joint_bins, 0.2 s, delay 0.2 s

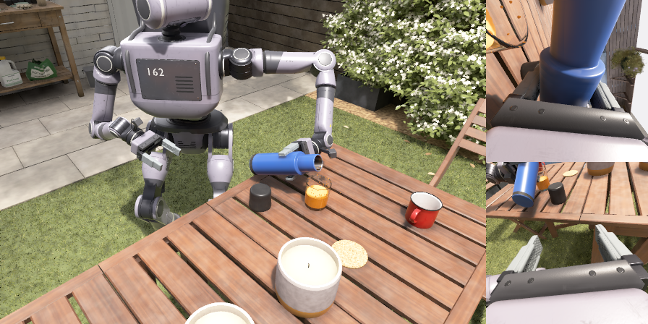R joints 1 20 -34 129 -133 52 -26, 341 22 804, 36 87 -34, 92 -38 0, 94. L joints 63 97 -113 99 41 57 -88, 375 425 820, 78 -63 -3, -23 -33 92, 76. Torso joints 266. Camera 1278 343 1428, -83 -6 -55, -7 100 1

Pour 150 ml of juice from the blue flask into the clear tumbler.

128 128 128 127 129 127 127 254 148 150 142 145 98 107 144 149 129
